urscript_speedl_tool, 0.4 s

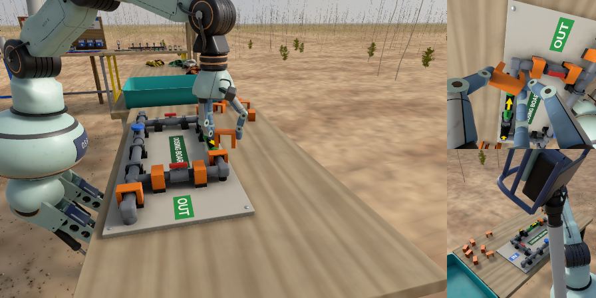R -23 238 582, -1 100 0, -99 -1 11, 29, tips 0 -56 146, 5 4 147, -4 4 147. Base. Camera 1197, 0 43 90, 100 1 0

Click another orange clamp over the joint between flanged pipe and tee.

speedl(in_tool([0.000, 0.000, 0.000, 0.00, 0.00, 0.00]), a=5)
rq_move(169)
set_thumb([0.000, 0.000, 0.000])
set_index([0.000, 0.000, 0.000])
set_middle([0.000, 0.000, 0.000])
set_base([-0.002, 0.025, -0.013])
